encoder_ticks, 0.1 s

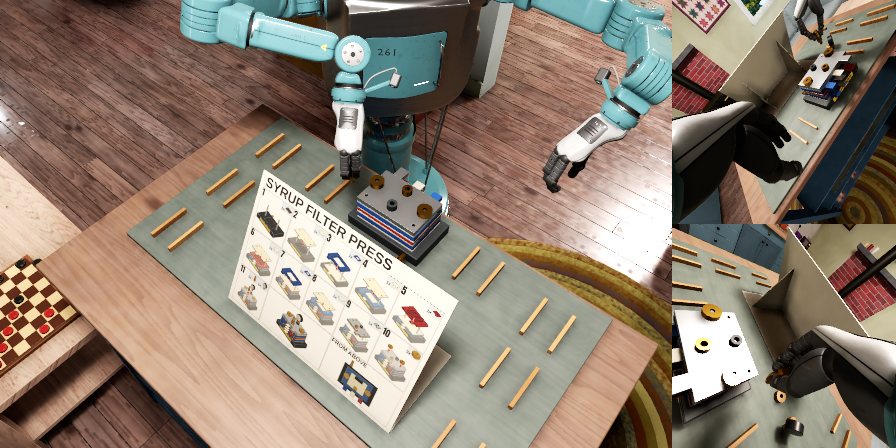R joints 131 40 -111 124 69 -81 100, 514 -166 174, 0 0 -100, 97 -26 0, 6, tips 16 37 124, 24 57 126, 6 58 125. L joints 104 42 -74 71 107 -76 -37, 620 219 210, 0 0 -100, -41 91 0, 34, tips 15 -22 124, 21 -71 125, 4 -71 125. Torso joints 203. Base. Camera 1297 -248 1012, -61 3 -79, 10 99 -3
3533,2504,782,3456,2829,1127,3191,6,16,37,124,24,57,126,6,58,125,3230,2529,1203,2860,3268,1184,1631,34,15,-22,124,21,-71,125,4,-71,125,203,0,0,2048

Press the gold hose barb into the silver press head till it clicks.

3538,2393,814,3393,2875,1112,3217,0,16,48,120,23,52,124,6,52,123,3231,2529,1204,2860,3268,1183,1632,34,15,-22,124,21,-71,125,4,-71,125,202,0,0,2048
